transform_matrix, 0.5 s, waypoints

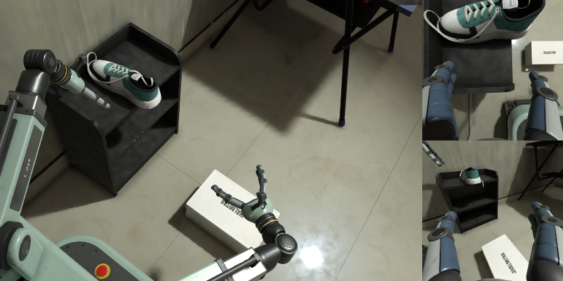R 607 -152 517, 48 86 -18, 88 -48 3, 126, tips 0 -75 146, 12 74 147, -12 74 147. L 537 367 579, 46 -4 -88, -6 -100 1, 126, tips 0 75 145, 12 -74 147, -12 -74 147. Camera 49 -318 1571, 49 25 -84, 58 -81 10
right matrix: 0.065 0.876 0.478 0.607 0.171 -0.482 0.859 -0.152 0.983 0.026 -0.181 0.517; gripper: 0.126; thumb: 0.000 -0.075 0.146; index: 0.012 0.074 0.147; middle: -0.012 0.074 0.147
left matrix: 0.883 -0.065 0.465 0.537 -0.051 -0.998 -0.043 0.367 0.467 0.014 -0.884 0.579; gripper: 0.126; thumb: 0.000 0.075 0.145; index: 0.012 -0.074 0.147; middle: -0.012 -0.074 0.147

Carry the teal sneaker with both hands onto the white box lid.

right matrix: 0.083 0.922 0.378 0.642 0.490 -0.368 0.790 0.050 0.867 0.119 -0.483 0.544
left matrix: 0.692 -0.519 0.501 0.602 -0.501 -0.846 -0.185 0.376 0.520 -0.123 -0.845 0.580
